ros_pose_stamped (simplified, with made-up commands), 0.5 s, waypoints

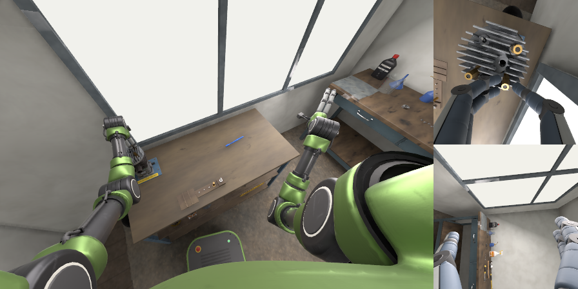R 547 -614 535, 77 -64 0, 0 0 100, 126, tips 0 -87 139, 12 86 140, -12 85 140. L 724 365 276, -5 -1 -100, 89 45 -4, 19, tips 0 20 145, 12 -16 146, -12 -16 146. Base. Camera 105 -16 1029, 56 -12 -82, -22 -98 0
right_pose: {position: {x: 0.5473, y: -0.6140, z: 0.5352}, orientation: {x: 0.640, y: 0.300, z: 0.299, w: 0.641}}
right_gripper: {position: 0.1261}
right_thumb: {thumb_x: 0.0000, thumb_y: -0.0869, thumb_z: 0.1389}
right_index: {index_x: 0.0115, index_y: 0.0856, index_z: 0.1396}
right_middle: {middle_x: -0.0115, middle_y: 0.0854, middle_z: 0.1399}
left_pose: {position: {x: 0.7244, y: 0.3645, z: 0.2763}, orientation: {x: -0.526, y: -0.850, z: 0.015, w: 0.019}}
left_gripper: {position: 0.0186}
left_thumb: {thumb_x: 0.0000, thumb_y: 0.0197, thumb_z: 0.1449}
left_index: {index_x: 0.0115, index_y: -0.0158, index_z: 0.1458}
left_middle: {middle_x: -0.0115, middle_y: -0.0164, middle_z: 0.1460}
base: {forward: 0.0000, left: 0.0000, turn_left: 0.000}

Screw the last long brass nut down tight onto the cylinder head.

right_pose: {position: {x: 0.5478, y: -0.6134, z: 0.5355}, orientation: {x: 0.640, y: 0.299, z: 0.299, w: 0.641}}
right_gripper: {position: 0.1256}
right_thumb: {thumb_x: 0.0000, thumb_y: -0.0868, thumb_z: 0.1390}
right_index: {index_x: 0.0115, index_y: 0.0866, index_z: 0.1388}
right_middle: {middle_x: -0.0115, middle_y: 0.0855, middle_z: 0.1393}
left_pose: {position: {x: 0.7248, y: 0.3645, z: 0.2855}, orientation: {x: -0.525, y: -0.851, z: 0.014, w: 0.017}}
left_gripper: {position: 0.0215}
left_thumb: {thumb_x: 0.0000, thumb_y: 0.0200, thumb_z: 0.1461}
left_index: {index_x: 0.0115, index_y: -0.0191, index_z: 0.1469}
left_middle: {middle_x: -0.0115, middle_y: -0.0187, middle_z: 0.1465}
base: {forward: -0.0002, left: 0.0000, turn_left: 0.000}
